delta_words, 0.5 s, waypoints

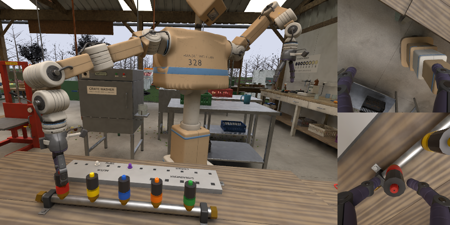R -324 324 472, 0 100 0, 66 0 -75, 44, tips 0 -31 146, 0 30 146. L 602 14 903, 0 100 0, -90 0 -44, 126, tips 0 75 146, 0 -74 147. Base. Camera 1275, 1 23 97, 100 -4 0

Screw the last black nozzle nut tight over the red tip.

R right 0 ccw 64 open 1i500501500 L tipaway 0 B500500500
